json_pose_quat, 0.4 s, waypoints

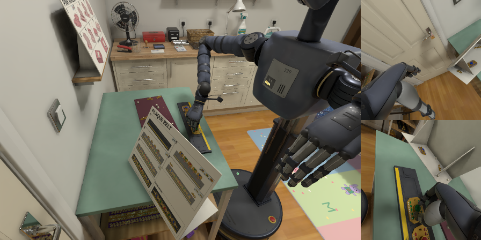R 340 -219 39, 0 0 -100, 76 65 0, 9, tips 15 29 125, 15 61 126, 7 44 64, -10 42 57, -22 42 52. L 400 345 426, 0 0 -100, -100 0 0, 96, tips 15 12 123, 21 -106 124, 4 -106 125, -13 -107 122, -28 -104 102. Base. Camera 729 474 718, -31 -72 -62, -93 37 3
{"right": {"position": [0.340, -0.219, 0.039], "rotation": [0.002, 0.419, 0.908, -0.001], "gripper": 0.009, "thumb": [0.015, 0.029, 0.125], "index": [0.015, 0.061, 0.126], "middle": [0.007, 0.044, 0.064], "ring": [-0.010, 0.042, 0.057], "little": [-0.022, 0.042, 0.052]}, "left": {"position": [0.400, 0.345, 0.426], "rotation": [0.000, 0.707, -0.707, 0.000], "gripper": 0.096, "thumb": [0.015, 0.012, 0.123], "index": [0.021, -0.106, 0.124], "middle": [0.004, -0.106, 0.125], "ring": [-0.013, -0.107, 0.122], "little": [-0.028, -0.104, 0.102]}, "base": [0.000, 0.000, 0.000]}

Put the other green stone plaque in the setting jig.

{"right": {"position": [0.344, -0.220, 0.037], "rotation": [0.002, 0.405, 0.914, 0.000], "gripper": 0.000, "thumb": [0.015, 0.038, 0.123], "index": [0.016, 0.053, 0.124], "middle": [0.007, 0.044, 0.065], "ring": [-0.011, 0.043, 0.057], "little": [-0.021, 0.041, 0.051]}, "left": {"position": [0.401, 0.345, 0.426]}}
